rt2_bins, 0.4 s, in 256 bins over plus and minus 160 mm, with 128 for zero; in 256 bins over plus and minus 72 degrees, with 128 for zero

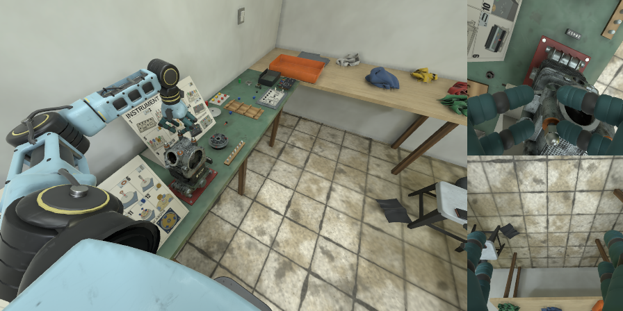R 419 -340 1137, 34 0 -94, 0 100 0, 112, tips 19 -66 131, 19 66 131, -19 66 131, -19 -66 131. L 449 481 1023, 0 0 -100, 40 -92 0, 18, tips 19 17 109, 19 -17 109, -19 -17 109, -19 18 109. Base. Head 31 49. Camera 120 41 1464, 56 34 -75, 52 -85 0

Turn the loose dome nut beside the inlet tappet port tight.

0 127 128 128 128 128 128 0 128 128 128 128 128 128 128 128 128 128 128 128 129 114 128 128 128 128 215 128 128 128 128 128 128 128 128 128 128 128 128 128 128 128 128 128
